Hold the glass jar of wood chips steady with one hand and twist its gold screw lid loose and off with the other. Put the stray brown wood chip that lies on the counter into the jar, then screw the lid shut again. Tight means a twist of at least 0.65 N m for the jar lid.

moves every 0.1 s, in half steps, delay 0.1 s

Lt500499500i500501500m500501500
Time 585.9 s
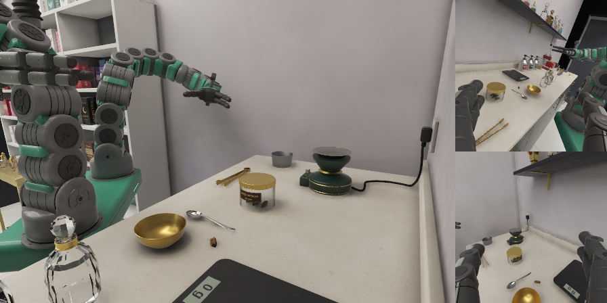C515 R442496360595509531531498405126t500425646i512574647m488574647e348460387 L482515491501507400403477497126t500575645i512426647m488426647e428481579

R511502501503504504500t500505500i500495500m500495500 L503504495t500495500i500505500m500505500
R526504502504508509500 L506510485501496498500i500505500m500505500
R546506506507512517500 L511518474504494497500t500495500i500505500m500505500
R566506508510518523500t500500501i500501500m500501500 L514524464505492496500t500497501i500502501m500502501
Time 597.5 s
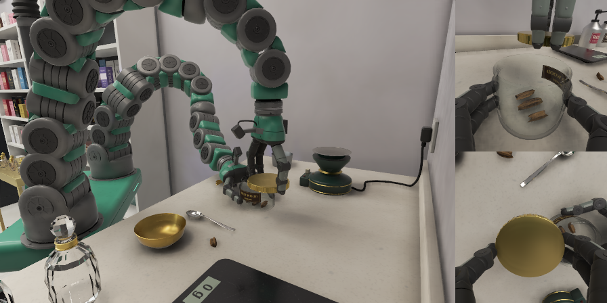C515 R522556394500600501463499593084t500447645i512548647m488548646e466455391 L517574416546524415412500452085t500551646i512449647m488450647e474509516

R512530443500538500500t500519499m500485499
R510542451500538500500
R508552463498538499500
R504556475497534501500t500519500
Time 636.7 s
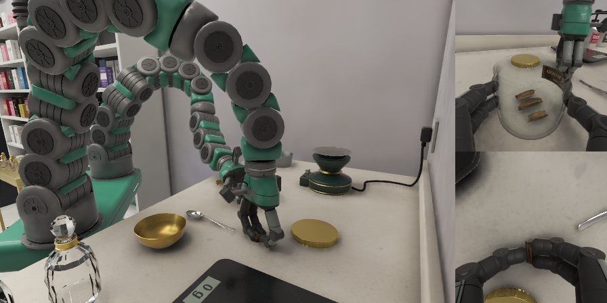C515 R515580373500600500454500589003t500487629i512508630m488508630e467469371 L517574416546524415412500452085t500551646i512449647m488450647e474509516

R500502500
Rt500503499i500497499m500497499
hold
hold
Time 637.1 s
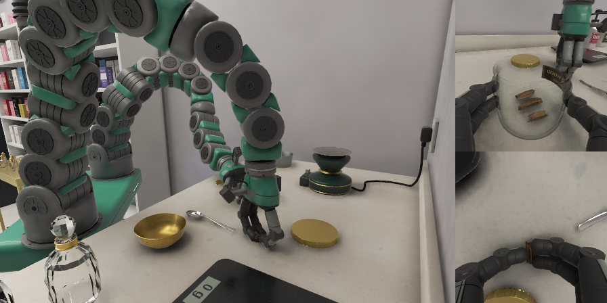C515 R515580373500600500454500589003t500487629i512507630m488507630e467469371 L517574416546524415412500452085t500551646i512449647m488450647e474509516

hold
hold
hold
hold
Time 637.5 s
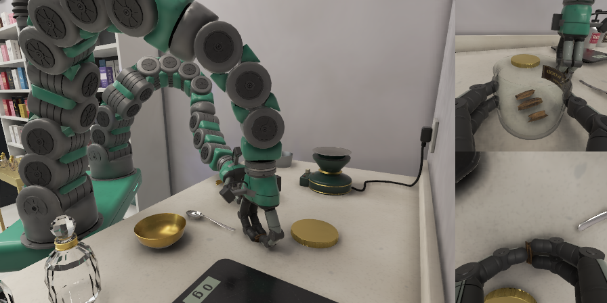C515 R515580373500600500454500589002t500487629i512507630m488507630e467469371 L517574416546524415412500452085t500551646i512449647m488450647e474509516

R500496500
R500490500
R500486500
R500482500
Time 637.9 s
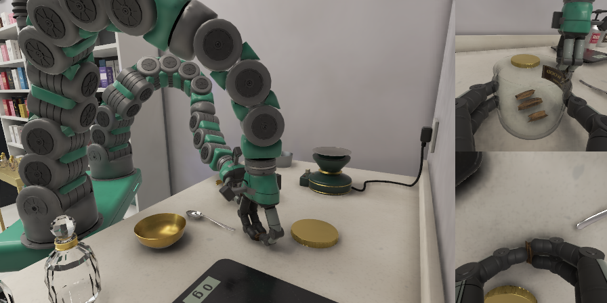C515 R515579373500600500454500589003t500487629i512507630m488507630e467469371 L517574416546524415412500452085t500551646i512449647m488450647e474509516

R500478500
R500478500
R502486501
hold
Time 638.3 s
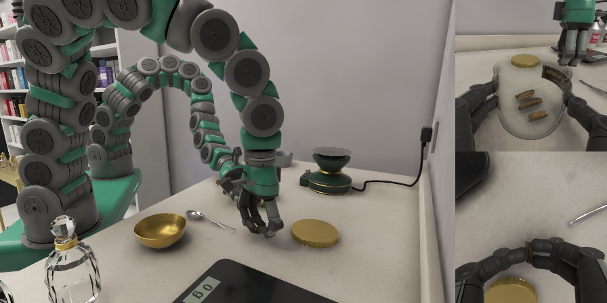C515 R515575373500600500454500589003t500487629i512507630m488507630e465466371 L517574416546524415412500452085t500551646i512449647m488450647e474509516

hold
hold
R501488503503506499500
R501474507503516499500
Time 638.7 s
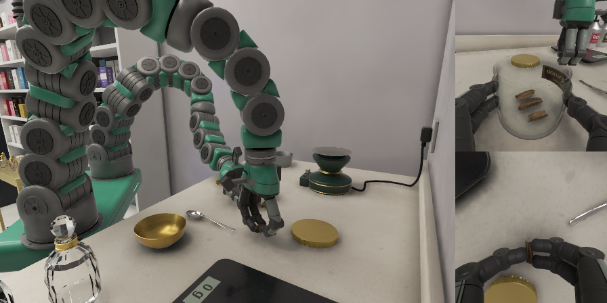C515 R515575373500600500454500589003t500487629i512507630m488507630e465466371 L517574416546524415412500452085t500551646i512449647m488450647e474509516

R501460512504526502500
R500452518505532503500
R499450529505536503500
R499456536505538503500
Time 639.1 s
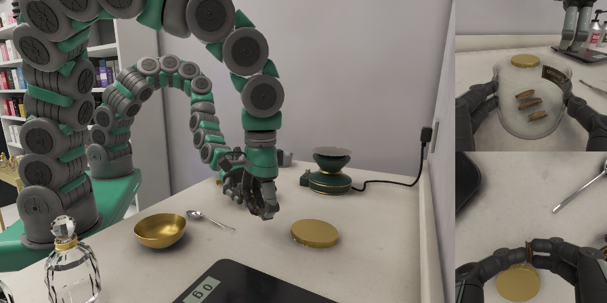C515 R515565376500600503472497596002t500487629i512507630m488507630e462462373 L517574416546524415412500452085t500551646i512449647m488450647e474509516

R498464542508538502500
R497472548508538502500
R499480554506538501500
R500486556507538499500
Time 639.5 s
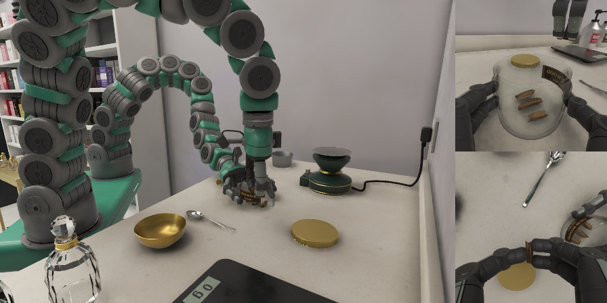C515 R515558386500600508500492600002t500487629i512507630m488507630e460457378 L517574416546525415412500452085t500551646i512449647m488450647e474509516

R497490557507538499500
R497494557507536499500
R499498558507536499500
R500502556506536497500
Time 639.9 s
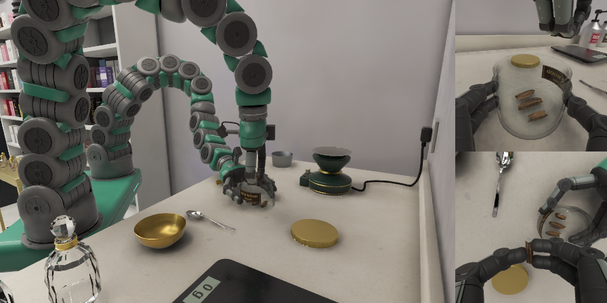C515 R514557397503599511524488596002t500487629i512507630m488507630e459454385 L517574415546525415412500452085t500551646i512449647m488450647e474509516

R499512549506532497500
R499522540505524498500
R499524524503512499500
R499520511
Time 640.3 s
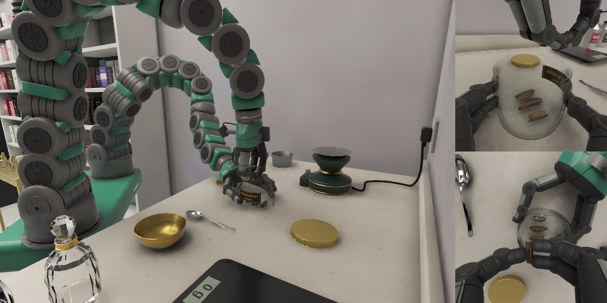C515 R515560408508599514546484587002t500487629i512507630m488507630e458453392 L517574416546525415412500452085t500551646i512449647m488450647e474509516

hold
hold
R501500498
hold
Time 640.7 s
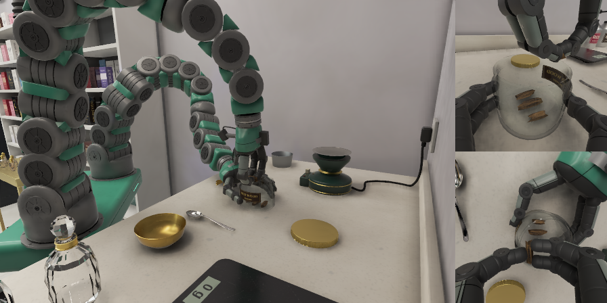C515 R514561409508599514546484587002t500487629i512507630m488507630e459455393 L517574416546524415412500452085t500551646i512449647m488450647e474509516

R500500500t500502499i500498499m500498499
Rt500501500i500499500m500499500
Rt500499500i500501500m500501500
Ri500502500m500502500
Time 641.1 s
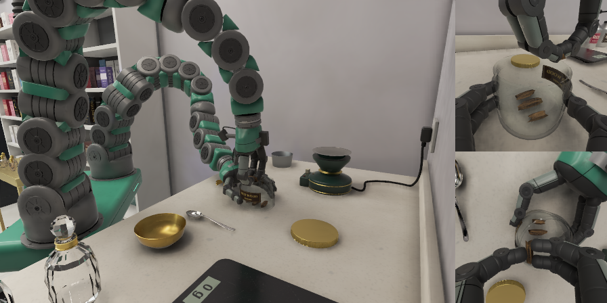C515 R514561409508599514546484587003t500487630i512507631m488507631e458455393 L517574416546524415412500452085t500551646i512449647m488450647e474509516

Rt500498500i500502500m500502500
Rt500497500i500503500m500503500
Rt500494500i500507500m500507500
Rt500490500i500513500m500513500
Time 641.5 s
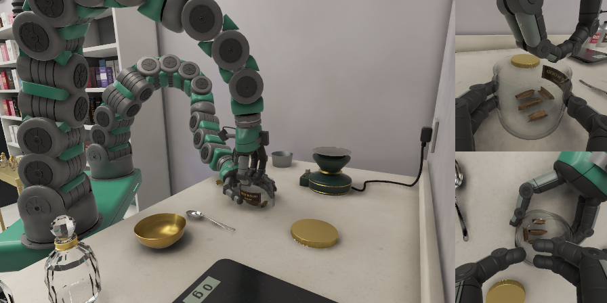C515 R514561409508599514546484587008t500484630i512510631m488510631e458455393 L517574416546524415412500452085t500551646i512449647m488450647e474509516

Rt500486500i500517500m500517500
Rt500484504i500518502m500519502
Rt500484509i500515507m500515507
Rt500483515i500517515m500517515
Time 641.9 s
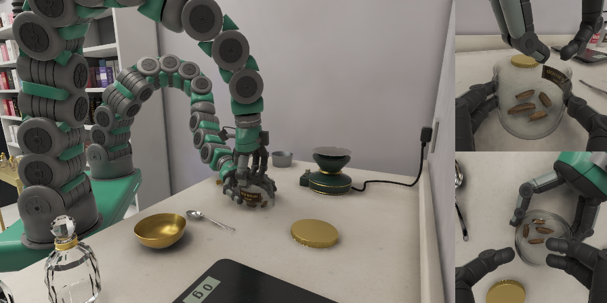C515 R514561409508599514546484587043t500468632i512528632m488529632e458455393 L517574416546524415412500452085t500551646i512449647m488450647e474509516

Rt500484511i500519513m500519513
Rt500484506i500520508m500520508
Rt500483502i500517503m500517503
Rt500482501i500517501m500517501
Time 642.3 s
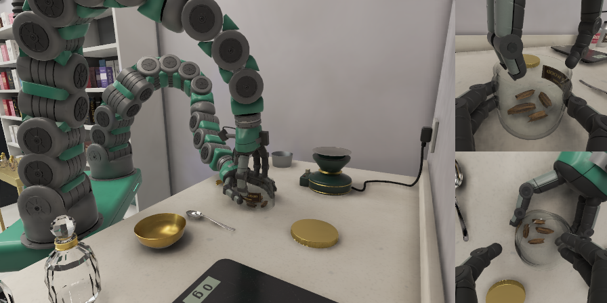C515 R514561409508599514546484587086t500448645i512551646m488552646e458455393 L517574416546524415412500452085t500551646i512449647m488450647e474509516

Ri500513500m500513500
Ri500513499m500513499 Li500525498m500527498
Ri500512498m500513498
Ri500513497m500514497
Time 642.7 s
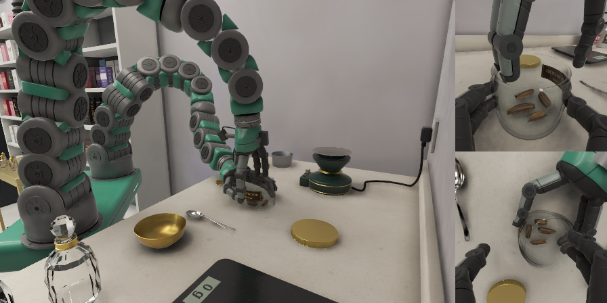C515 R514561408508599514546484587109t500433646i512560648m488559648e458454392 L517573416547524415412499452085t500550645i512448646m488449646e474509516

Ri500513497m500514497
Ri500513496m500515496
Ri500514496m500515495
Rm500516495 Lt500470496i500528498m500530498
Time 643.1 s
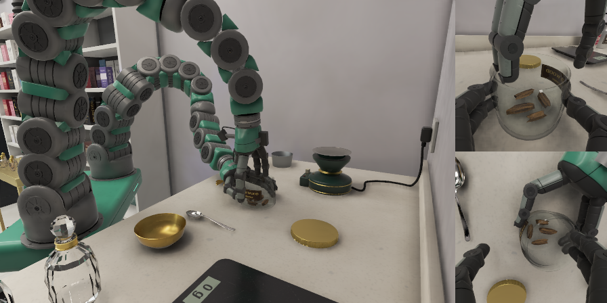C515 R514561408508599514546484587112t500433646i512562648m488562648e458454392 L517573416547524415412499452085t500549645i512447646m488448646e474509517

R503496504i500514496m500516495
R504488505i500514495m500516494
R504480505i500514495m500517494
R501468503i500497500m500504498
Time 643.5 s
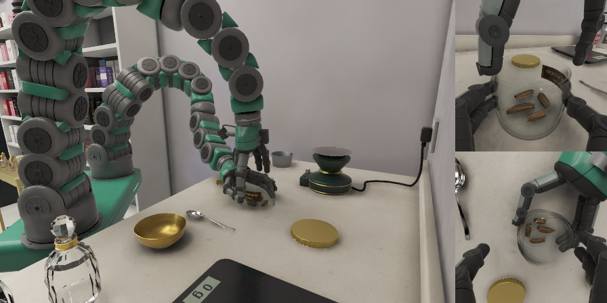C515 R514560409508599514546484587124t500433646i512574644m488573645e458454393 L517574416546524415412499452085t500550645i512448646m488449647e474509516

R499458497i500491503m500493503
R508464489499494502500m500490504
R522478475496486503500
R536492462494478503500m500495501
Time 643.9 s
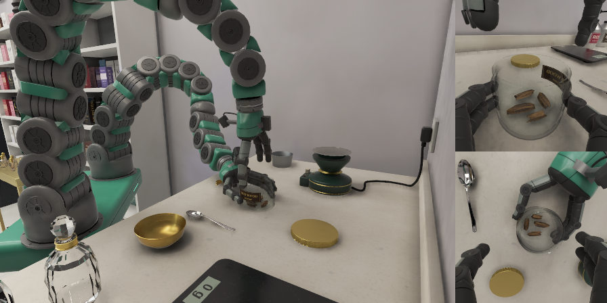C515 R516552407507599514544485589119t500433646i512568646m488569646e456451392 L517574415546525415412500452085t500550645i512448646m488449647e474509516

R545504453494474503500
R547512450495474502500i500499500
R547514450493474501500
R546516452493474501500
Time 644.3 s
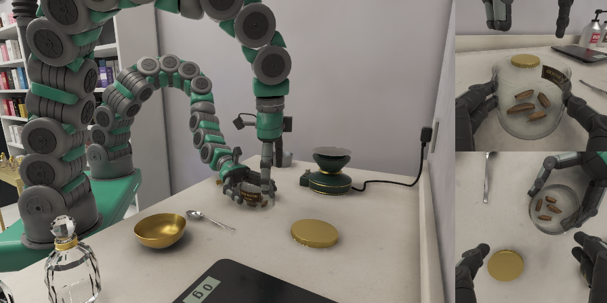C515 R525553397503599511527489596116t500433646i512566647m488566647e465454388 L517574416546525415412500452085t500550645i512448646m488449647e474509516

R548514451491474500500
R546518452491474500500
R546520452491474500500
R543522453492474498500
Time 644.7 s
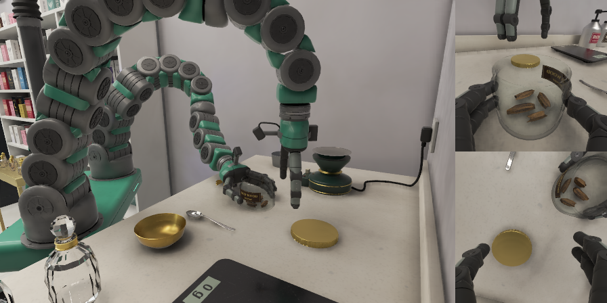C515 R535557387500600506508494600116t500433646i512566647m488566647e476460385 L517574416546525415412500452085t500550645i512448646m488449647e474509516

R541530456494474499500
R532534465494478499500
R520534479494482499500
R509524491
